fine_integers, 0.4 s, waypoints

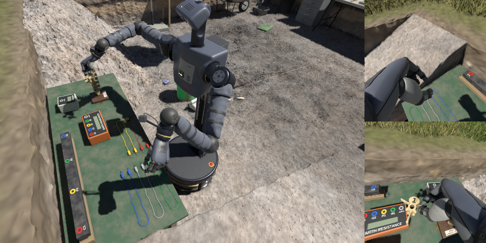R 523 -490 1080, 29 32 -90, 72 -70 -2, 0, tips 16 40 124, 18 54 125, 7 45 63, -10 43 56, -22 42 51. L 607 331 1128, 44 -26 -86, -46 -88 3, 8, tips 15 -30 124, 16 -63 125, 6 -44 74, -10 -40 66, -21 -39 60. Base. Camera 783 726 1831, -46 -51 -72, -77 64 4
52254,-48975,108039,-26679,-11170,-5978,0,1604,3993,12419,1794,5434,12541,669,4515,6259,-1028,4314,5575,-2198,4185,5112,60722,33077,112753,28091,-6818,7601,823,1515,-3025,12389,1555,-6317,12529,648,-4379,7432,-998,-4049,6601,-2120,-3891,5952,0,0,0

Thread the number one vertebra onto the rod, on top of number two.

50032,-60173,110495,-24796,-14055,-5524,0,1838,5298,11971,1915,4078,11975,671,4477,6295,-1040,4337,5526,-2158,4186,5128,60754,33086,112741,28100,-6815,7598,810,1527,-3057,12394,1507,-6255,12547,644,-4391,7436,-1002,-4056,6618,-2092,-3885,5942,-2,0,-4
